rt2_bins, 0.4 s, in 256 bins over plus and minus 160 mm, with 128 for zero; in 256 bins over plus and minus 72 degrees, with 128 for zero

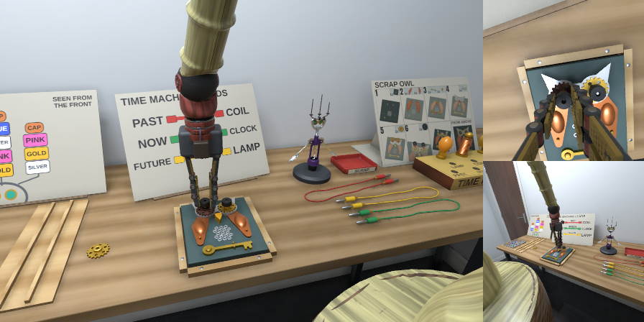R 605 -34 68, 0 -1 -100, -42 -91 1, 23. Base. Camera 63 215 463, 75 -49 -45, -54 -84 1

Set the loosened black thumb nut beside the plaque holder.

0 124 167 143 128 128 128 228 128 128 128
